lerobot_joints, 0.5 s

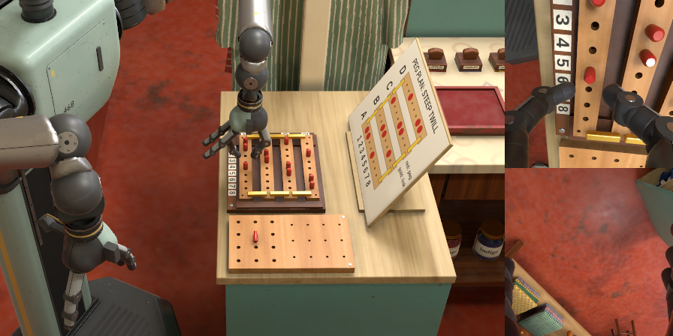R joints 158 59 -144 119 -85 30 45, 421 -382 282, 0 0 -100, 0 100 0, 126, tips 0 -75 145, 23 74 147, 0 74 147, -23 74 147. L joints 105 59 -119 130 -71 -1 5, 381 270 64, -4 -4 -100, 89 46 -5, 22, tips 0 21 145, 23 -101 131, 0 -19 147, -23 -98 133. Torso joints 775. Base. Camera 1007 -999 1300, -32 67 -67, 90 44 1
{"right_j1.pos": 158.0, "right_j2.pos": 59.4, "right_j3.pos": -144.1, "right_j4.pos": 118.7, "right_j5.pos": -84.5, "right_j6.pos": 29.7, "right_j7.pos": 45.3, "right_grip.pos": 100, "right_thumb_x.pos": 0.0, "right_thumb_y.pos": -75.4, "right_thumb_z.pos": 145.1, "right_index_x.pos": 23.0, "right_index_y.pos": 73.7, "right_index_z.pos": 146.7, "right_middle_x.pos": 0.0, "right_middle_y.pos": 73.7, "right_middle_z.pos": 146.7, "right_ring_x.pos": -23.0, "right_ring_y.pos": 73.7, "right_ring_z.pos": 146.7, "left_j1.pos": 105.5, "left_j2.pos": 59.3, "left_j3.pos": -119.5, "left_j4.pos": 129.8, "left_j5.pos": -71.5, "left_j6.pos": -1.3, "left_j7.pos": 5.2, "left_grip.pos": 18, "left_thumb_x.pos": 0.0, "left_thumb_y.pos": 20.7, "left_thumb_z.pos": 145.4, "left_index_x.pos": 23.0, "left_index_y.pos": -100.7, "left_index_z.pos": 131.0, "left_middle_x.pos": 0.0, "left_middle_y.pos": -19.3, "left_middle_z.pos": 147.0, "left_ring_x.pos": -23.0, "left_ring_y.pos": -97.9, "left_ring_z.pos": 133.3, "t1.pos": 775.4, "forward.pos": 0.0, "left.pos": 0.0, "turn_left.pos": 0.0}

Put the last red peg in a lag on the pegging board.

{"right_j1.pos": 158.0, "right_j2.pos": 59.4, "right_j3.pos": -144.1, "right_j4.pos": 118.7, "right_j5.pos": -84.5, "right_j6.pos": 29.7, "right_j7.pos": 45.3, "right_grip.pos": 100, "right_thumb_x.pos": 0.0, "right_thumb_y.pos": -75.3, "right_thumb_z.pos": 145.1, "right_index_x.pos": 23.0, "right_index_y.pos": 73.6, "right_index_z.pos": 146.8, "right_middle_x.pos": 0.0, "right_middle_y.pos": 73.6, "right_middle_z.pos": 146.8, "right_ring_x.pos": -23.0, "right_ring_y.pos": 73.6, "right_ring_z.pos": 146.8, "left_j1.pos": 106.2, "left_j2.pos": 59.3, "left_j3.pos": -118.9, "left_j4.pos": 130.2, "left_j5.pos": -72.3, "left_j6.pos": -0.2, "left_j7.pos": 5.7, "left_grip.pos": 18, "left_thumb_x.pos": 0.0, "left_thumb_y.pos": 21.0, "left_thumb_z.pos": 145.4, "left_index_x.pos": 23.0, "left_index_y.pos": -102.6, "left_index_z.pos": 129.1, "left_middle_x.pos": 0.0, "left_middle_y.pos": -19.4, "left_middle_z.pos": 147.0, "left_ring_x.pos": -23.0, "left_ring_y.pos": -101.3, "left_ring_z.pos": 130.6, "t1.pos": 775.4, "forward.pos": 0.0, "left.pos": 0.0, "turn_left.pos": 0.0}
